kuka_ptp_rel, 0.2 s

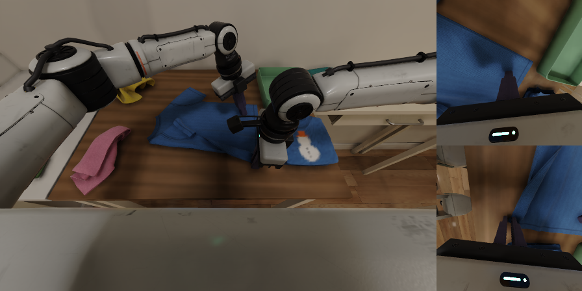R joints 94 37 -99 129 87 -83 7, 329 -114 15, 3 0 -100, 100 -9 3, 12. L joints 86 2 -90 60 97 -72 -95, 539 -94 18, 0 -34 -94, 50 -82 29, 0. Torso joints 269. Base. Head 0 58. Camera 138 0 424, 53 0 -85, 0 -100 0

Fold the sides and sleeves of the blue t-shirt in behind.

R: PTP_REL {A1 -0.04, A2 0.10, A3 0.02, A4 -0.24, A5 0.10, A6 0.06, A7 -0.45}
R: GRIP(7.6)
